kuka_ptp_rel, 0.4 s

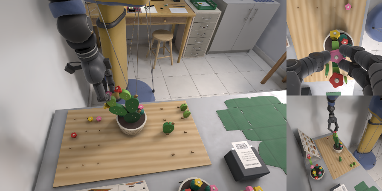R joints 128 41 102 120 53 10 0, 192 -777 298, 14 11 -98, -35 93 6, 12, tips 0 -17 176, 15 18 178, -15 18 178. Torso joints 894. Base. Camera 411 -1126 740, -15 65 -75, 96 28 4

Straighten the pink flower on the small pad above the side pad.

PTP_REL {A1 -0.57, A2 0.12, A3 0.37, A4 -0.41, A5 0.34, A6 0.30, A7 -3.21}
GRIP(0.0)
